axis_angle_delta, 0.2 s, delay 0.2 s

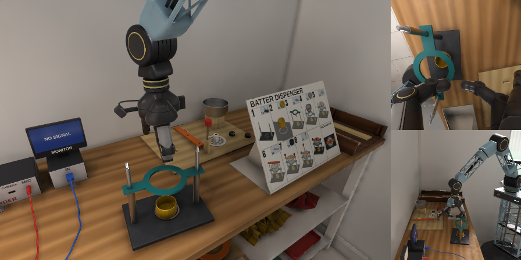R 730 -52 166, -6 0 -100, 64 -77 -4, 20, tips 0 -23 158, 30 124 157, 0 20 160, -30 125 156. Camera 465 406 520, 32 -82 -47, -93 -37 2

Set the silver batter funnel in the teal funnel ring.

position: 0.0 0.0 0.0; gripper: 14.0; thumb: 0.0 -6.2 2.1; index: 0.0 0.0 0.0; middle: 0.0 6.5 1.9; ring: 0.0 0.0 0.0
